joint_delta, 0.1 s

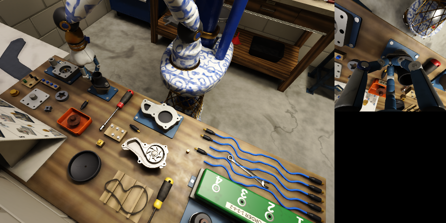R joints 24 29 -22 102 13 53 -142, 403 -306 86, -1 0 -100, 1 100 0, 8, tips 0 -12 146, 10 6 146, -10 7 146. Torso joints 517. Base. Camera 753 231 671, -50 -22 -84, -47 88 5

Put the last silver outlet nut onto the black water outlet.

R491502488500508501557492t500509496i487493493m512492493
